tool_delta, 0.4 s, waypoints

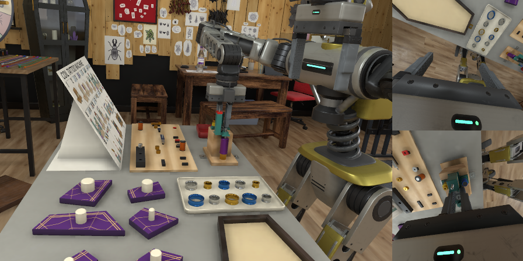R 102 270 948, 0 100 0, 99 0 17, 14. L 217 64 564, 0 100 0, -35 0 94, 110. Base. Camera 383, 2 30 95, 100 -7 0

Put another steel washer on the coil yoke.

R500500504500500500486 L500500500 B500500500
